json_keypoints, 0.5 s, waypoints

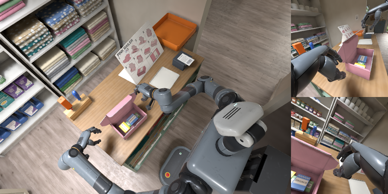R 532 -85 1099, 32 9 -94, 92 -25 29, 34, tips 16 21 124, 26 72 124, 6 72 125, -15 72 121. L 603 243 1017, -22 -49 -84, -67 71 -24, 34, tips 17 -21 124, 26 -72 125, 6 -72 124, -15 -72 121. Base. Camera 181 250 1970, 32 -35 -88, -80 -59 -6
{"right": {"points": [494.0, -95.7, 1211.8, 507.0, -77.8, 1090.8, 557.2, -91.4, 1106.3], "thumb": [16.3, 21.3, 123.8], "index": [25.8, 72.2, 124.5], "middle": [5.6, 71.9, 124.8], "ring": [-14.8, 72.0, 121.4]}, "left": {"points": [629.0, 301.6, 1118.4, 585.1, 261.9, 1010.6, 621.0, 223.8, 1023.5], "thumb": [16.8, -21.5, 124.1], "index": [25.8, -71.8, 124.8], "middle": [5.6, -72.0, 124.2], "ring": [-14.8, -72.3, 121.1]}, "base": [0.0, 0.0, 0.000]}

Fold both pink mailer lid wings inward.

{"right": {"points": [566.9, -224.2, 1137.4, 554.8, -149.9, 1039.9, 609.5, -158.9, 1042.0], "thumb": [16.4, 21.2, 123.8], "index": [25.4, 72.2, 124.5], "middle": [5.6, 72.4, 124.7], "ring": [-14.5, 72.0, 121.4]}, "left": {"points": [650.2, 307.8, 1116.7, 611.7, 236.2, 1024.3, 664.1, 222.4, 1029.2], "index": [26.1, -72.3, 124.7], "middle": [5.6, -72.1, 124.5], "ring": [-15.3, -72.8, 121.2]}}
